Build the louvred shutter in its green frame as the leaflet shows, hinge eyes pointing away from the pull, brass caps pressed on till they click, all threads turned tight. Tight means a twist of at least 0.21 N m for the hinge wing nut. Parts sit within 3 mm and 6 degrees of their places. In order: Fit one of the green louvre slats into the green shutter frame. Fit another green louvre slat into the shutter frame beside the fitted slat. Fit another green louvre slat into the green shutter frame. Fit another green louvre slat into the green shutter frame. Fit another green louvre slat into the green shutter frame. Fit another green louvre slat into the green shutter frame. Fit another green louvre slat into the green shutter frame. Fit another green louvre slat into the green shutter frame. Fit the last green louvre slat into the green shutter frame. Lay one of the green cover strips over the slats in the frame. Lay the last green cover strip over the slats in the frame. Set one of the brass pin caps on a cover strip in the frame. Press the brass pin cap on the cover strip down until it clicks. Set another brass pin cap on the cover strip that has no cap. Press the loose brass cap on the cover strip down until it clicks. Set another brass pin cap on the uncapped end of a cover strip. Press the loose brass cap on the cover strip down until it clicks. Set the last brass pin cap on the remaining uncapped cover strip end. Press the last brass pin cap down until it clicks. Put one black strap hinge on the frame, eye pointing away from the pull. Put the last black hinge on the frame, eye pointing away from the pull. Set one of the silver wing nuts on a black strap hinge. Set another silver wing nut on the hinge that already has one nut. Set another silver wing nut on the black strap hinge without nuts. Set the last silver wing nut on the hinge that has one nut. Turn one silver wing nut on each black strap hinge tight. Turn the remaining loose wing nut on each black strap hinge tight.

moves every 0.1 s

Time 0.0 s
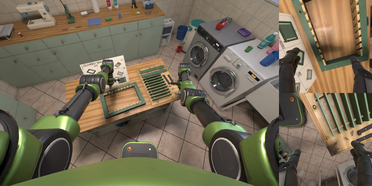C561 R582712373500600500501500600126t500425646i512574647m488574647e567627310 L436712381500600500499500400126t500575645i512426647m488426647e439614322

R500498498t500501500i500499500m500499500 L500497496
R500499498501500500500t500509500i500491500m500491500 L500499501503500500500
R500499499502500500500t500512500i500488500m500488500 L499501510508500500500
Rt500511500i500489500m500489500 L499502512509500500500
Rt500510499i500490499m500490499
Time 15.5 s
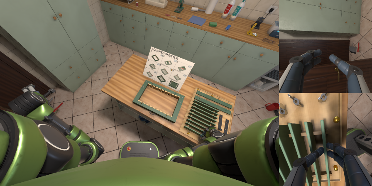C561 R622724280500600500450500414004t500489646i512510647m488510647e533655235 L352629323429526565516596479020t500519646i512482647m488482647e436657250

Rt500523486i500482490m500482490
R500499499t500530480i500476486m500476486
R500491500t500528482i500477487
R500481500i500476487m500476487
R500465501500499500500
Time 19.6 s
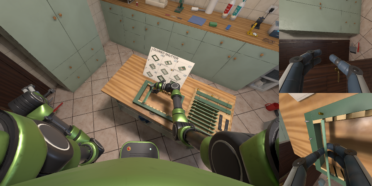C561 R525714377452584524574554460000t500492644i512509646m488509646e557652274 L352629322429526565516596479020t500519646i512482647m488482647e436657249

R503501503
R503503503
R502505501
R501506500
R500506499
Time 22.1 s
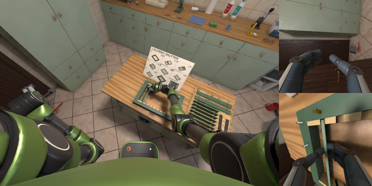C561 R520725381452584525574554460000t500492644i512509646m488509646e556648283 L352629322429526565516596479020t500519646i512482647m488482647e436657249

Rt500523487i500477488m500477487
Rt500511495i500489495m500489495
Rt500499500i500501500m500501500
Rt500498500i500502500m500502500
Rt500498500i500503500m500503500
Rt500497500i500503500m500503500
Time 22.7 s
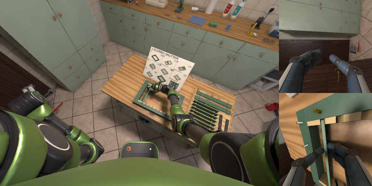C561 R521725381452584525574554460006t500489645i512512646m488512646e556648283 L352629322429526565516596479020t500519646i512482647m488482647e436657249

hold
hold
Rt500498500i500501500m500501500
R503493498i500501500m500501500
R506485496t500498501
R515474490500501499500i500501500
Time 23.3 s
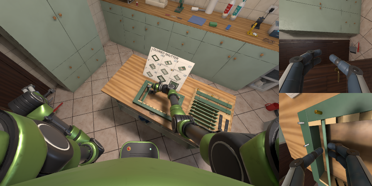C561 R521723381452584525574554460012t500485645i512514647m488514647e556649281 L352629322429526565516596479020t500519646i512482647m488482647e436657249

R524465482
R537468469498503497500
R548480456497504494500
R556492446495508492500
R560498442494511492500
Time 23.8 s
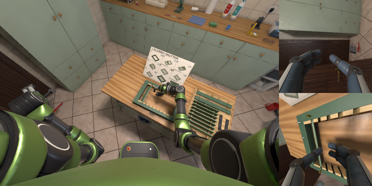C561 R538713367459587525575548455013t500484646i512515647m488515647e558655262 L352629322429526565516596479020t500519646i512482647m488482647e436657249

R561499442494514492500
R561499442494516492500
R560500442493519492500
R560500442492522492500
R561500442491524493500
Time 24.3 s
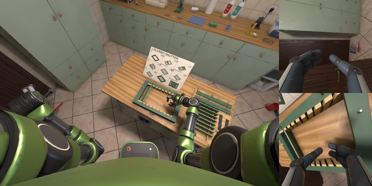C561 R565712343475594525565535433013t500484646i512515647m488515647e552657240 L352629323429526565516596479020t500519646i512482647m488482647e436657250

R561500442491527493500
R561500442491529494500
R561500442490532494500
R561500442490535496500
R562500442489537497500
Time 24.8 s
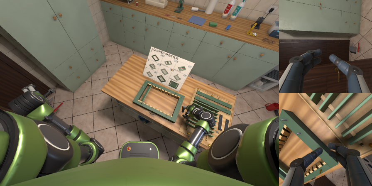C561 R592712318493598519531520407013t500484646i512515647m488515647e541656230 L352629323429526565516596479020t500519646i512482647m488482647e436657250

R562500442489540498500
R562500443489542499500
R559499446490543500500
R554498451490541500500
R544499461492534501500
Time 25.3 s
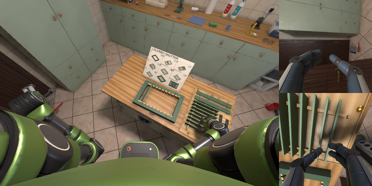C561 R615712296500600507477507403013t500484646i512515647m488515647e537655234 L352629323429526565516596479020t500519646i512482647m488482647e436657250

R531502472494525500500
R519503483496515500500
hold
R503501497
hold
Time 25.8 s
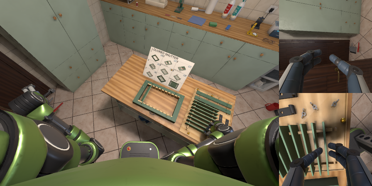C561 R626712287500600500450500413013t500484646i512515647m488515647e538656236 L352629323429526565516596479020t500519646i512482647m488482647e436657250

hold
hold
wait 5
R500506500
R500513500
R500521500501500500500
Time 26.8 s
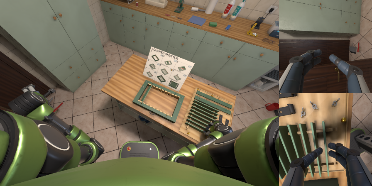C561 R626714287500600500450500413013t500484646i512515647m488515647e539656236 L352629323429526565516596479020t500519646i512482647m488482647e436657250

R500526499
R500525499
R500520499t500505500i500496500m500496500
R500511499i500495500m500495500
Rt500506500i500495500m500495500
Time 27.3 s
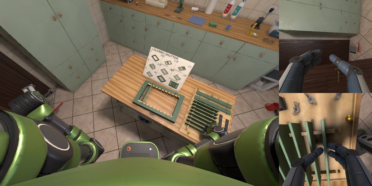C561 R626723287500600500450500413008t500487646i512512647m488512647e539656236 L352629323429526565516596479020t500519646i512482647m488482647e436657250

Rt500506500i500495500m500495500
Rt500501500i500495500m500499500
Rt500511494i500491496m500491496
Rt500522487i500483491m500482491
Rt500531479i500476486m500476486
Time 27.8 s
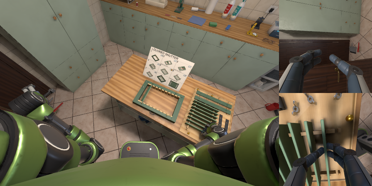C561 R626724287500600500450500413002t500490645i512509647m488510647e539656236 L352629323429526565516596479020t500519646i512482647m488482647e436657250

R500499500t500529481m500476487
R500491500t500528482
R500480500
R499464501500499500500
R495455506501497500500
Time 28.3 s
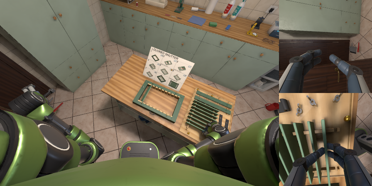C561 R625718287500600500450500413000t500492644i512509646m488509646e538656236 L352629323429526565516596479020t500519646i512482647m488482647e436657250

R480463524504489499500
R464480542507480498500
R452494555509473498500
R447499559510470498500
R445500560511470498500
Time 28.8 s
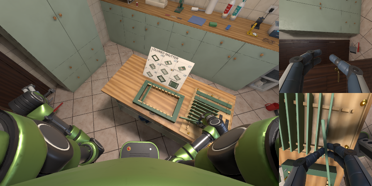C561 R613708302502600508472508404000t500492644i512509646m488509646e537655230 L352629323429526565516596479020t500519646i512482647m488482647e436657250

R444500559512470499500
R444500558512470501500
R443501557512469502500
R442500557512469503500
R441500556512469504500
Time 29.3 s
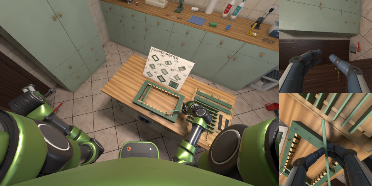C561 R588709328495597523517524404000t500492644i512509646m488509646e544656229 L352629323429526565516596479020t500519646i512482647m488482647e436657250

R440500555511470505500
R439500554510470506500
R438500553510470507500
R438500552510469508500t500527484i500476487m500475487
R437500551509470508500
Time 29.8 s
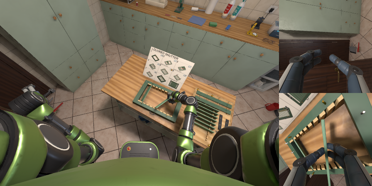C561 R558709354473591531557541429000t500492644i512509646m488509646e554657243 L352629323429526565516596479020t500519646i512482647m488482647e436657250

R437500550508470509500
R441502545507473508500
R449505538506476508500
R466512525504484506500
R483516513
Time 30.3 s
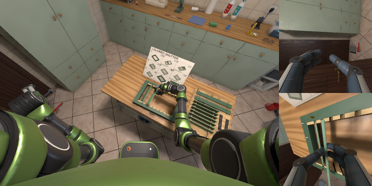C561 R535710371454585525573553457000t500492644i512509646m488509646e558654267 L352629322429526565516596479020t500519646i512482647m488482647e436657249

R495514503
hold
hold
R500499500500500500500
hold
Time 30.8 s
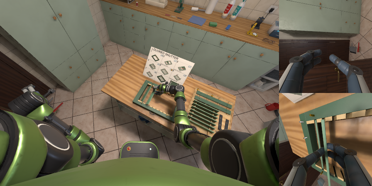C561 R533714373451584524574555461000t500492644i512509646m488509646e559653271 L352629322429526565516596479020t500519646i512482647m488482647e436657250

hold
hold
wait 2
Ri500475486m500475486
hold
R502500501
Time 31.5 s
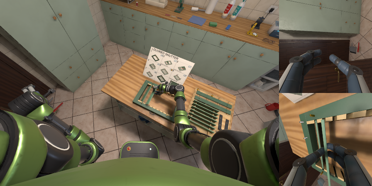C561 R533714373451584524574554461000t500492644i512509646m488509646e559653271 L352629322429526565516596479020t500519646i512482647m488482647e436657249

R503500503500500499500
R503502503
R502504501
R501505500
R501506499
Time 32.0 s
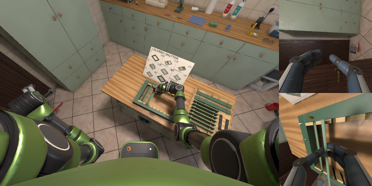C561 R533716374452584524575554461000t500492644i512509646m488509646e559652272 L352629322429526565516596479020t500519646i512482647m488482647e436657249

R499506500
R498505501
R496504501
R496505501
R496505501
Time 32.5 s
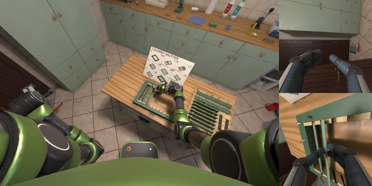C561 R532719375452584524575554461000t500492644i512509646m488509646e559652274 L352629322429526565516596479020t500519646i512482647m488482647e436657249

R497505501
R497505501t500526485
R497505501
R496505501
R496505501
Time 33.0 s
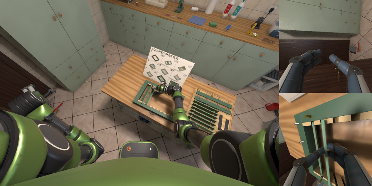C561 R531721376452584524574554461000t500492644i512509646m488509646e559651276 L352629322429526565516596479020t500519646i512482647m488482647e436657249

R496505501
R497505501
R497505501
R497505501
R496505501
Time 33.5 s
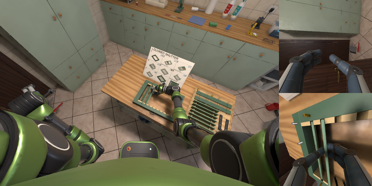C561 R529723377452584524574554461000t500492644i512509646m488509646e559650278 L352629322429526565516596479020t500519646i512482647m488482647e436657249

R497505501
R497504501
hold
hold
R500500499
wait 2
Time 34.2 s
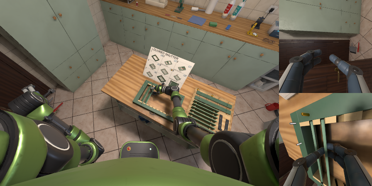C561 R528725377452584524575554460001t500491644i512509646m488509646e558650279 L352629322429526565516596479020t500519646i512482647m488482647e436657249

Rt500517491i500483491m500483491
Rt500504498i500496498m500496498
Rt500499500i500501500m500501500
Rt500498500i500502500m500502500
Rt500497500i500503500m500503500
Ri500503500m500503500
Rt500498500
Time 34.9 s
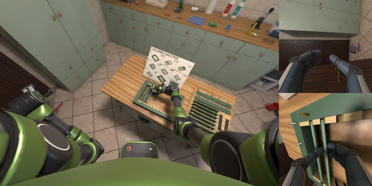C561 R528725377452584524575554460008t500487645i512513646m488513646e558650279 L352629322429526565516596479020t500519646i512482647m488482647e436657249

Rt500498500i500502500
R502497499t500498500m500501500
R504490497t500498501m500501500
R509480494500501500500
R517469488500502499500
R526465480499506498500t500499500
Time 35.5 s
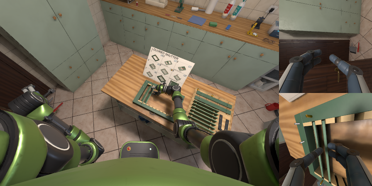C561 R529721376452584524574554460012t500485646i512514646m488515647e558652274 L352629322429526565516596479020t500519646i512482647m488482647e436657249

R539473468498514496500
R550486457496522494500
R557495450494527493500
R559498448493529493500
R560499448492529493500
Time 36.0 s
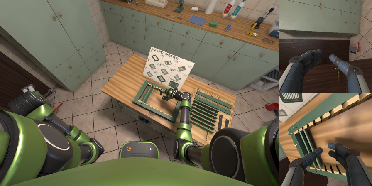C561 R552713359468590531562544436013t500484645i512514646m488515647e555657248 L352629322429526565516596479020t500519646i512482647m488482647e436657250

R560500448492529493500
R560500449491529494500
R560500449491530495500
R560500449490530495500
R561500448490529496500
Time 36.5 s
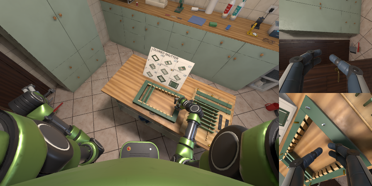C561 R578713337489595528531530410013t500484645i512514646m488515647e547656231 L352629323429526565516596479020t500519646i512482647m488482647e436657250

R561500449489529497500
R561500449489529498500
R561501449489529499500
R562501449489529500500
R562500449489529501500
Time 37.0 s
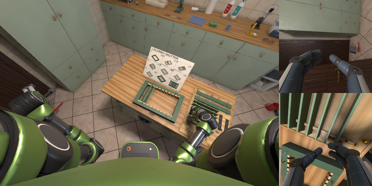C561 R602713317500599517494517402013t500484645i512514646m488515647e540656230 L352629323429526565516596479020t500519646i512482647m488482647e436657250

R561499450489529501500
R556498454490526502500
R548498461491522502500
R535500471493516502500
R523503481495511501500
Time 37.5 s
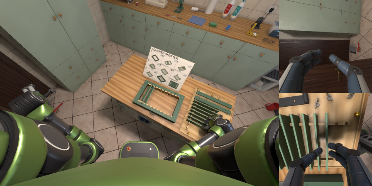C561 R627712297500600502454502411013t500484645i512514646m488515647e544657237 L352629323429526565516596479020t500519646i512482647m488482647e436657250

R512503490
hold
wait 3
R500500499
hold
hold
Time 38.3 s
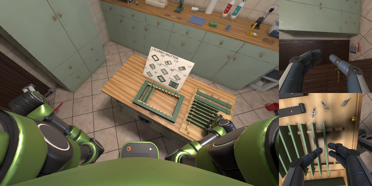C561 R630713294500600499450500413013t500484645i512514646m488515647e545657238 L352629323429526565516596479020t500519646i512482647m488482647e436657250

R500505499
R500512499
R500520499
R500525500501500500500
R500523500
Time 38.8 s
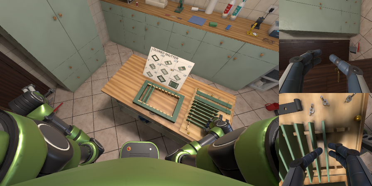C561 R630719294500600500450500413013t500484645i512514646m488515647e546657238 L352629323429526565516596479020t500519646i512482647m488482647e436657250

R500519499t500504500i500496500m500496500
R500511499t500505500i500495500m500495500
Rt500505500m500495500
Rt500505500i500495500m500495500
Rt500501500i500495500m500495500
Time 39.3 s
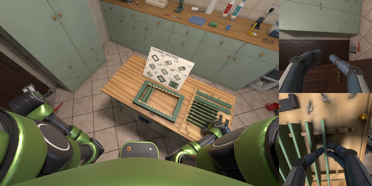C561 R630724294500600500450500413004t500489646i512510647m488510647e546657239 L352629323429526565516596479020t500519646i512482647m488482647e436657250

Rt500506497i500496498m500495498
Rt500518490i500487493m500487493
Rt500528482i500480488m500480488
R500498499t500529481i500477487m500477487
R500490499t500528483
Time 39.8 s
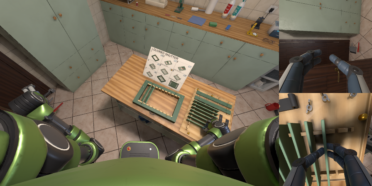C561 R630723294500600500450500413000t500491644i512509646m488509646e546657238 L352629323429526565516596479020t500519646i512482647m488482647e436657250

R500479500t500527484
R498464502501499500500
R491455507502496499500
R473464521504486498500
R454480537507476497500
